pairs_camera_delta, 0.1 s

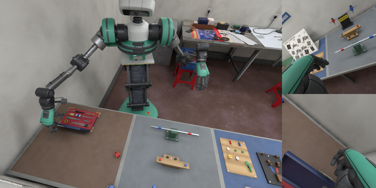R -496 182 767, 2 49 87, -18 86 -48, 35, tips 15 12 111, 15 81 112, 6 43 75, -10 40 66, -21 39 59. L 365 -76 848, -2 67 74, -10 -74 67, 96, tips 15 12 123, 21 -106 124, 4 -106 125, -13 -107 122, -28 -104 102. Base. Camera 1659, 2 -67 -74

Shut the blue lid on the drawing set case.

R: position x=+0 y=+2 z=+6 rotation rx=-0.1 ry=+0.1 rz=+0.2 grip=-1 thumb thumb_x=+0 thumb_y=+0 thumb_z=+0 index index_x=+0 index_y=+0 index_z=+0 middle middle_x=+0 middle_y=+0 middle_z=+0 ring ring_x=+0 ring_y=+0 ring_z=+0 little little_x=+0 little_y=+0 little_z=+0 | base forward=+0 left=+0 turn_left=+0.0
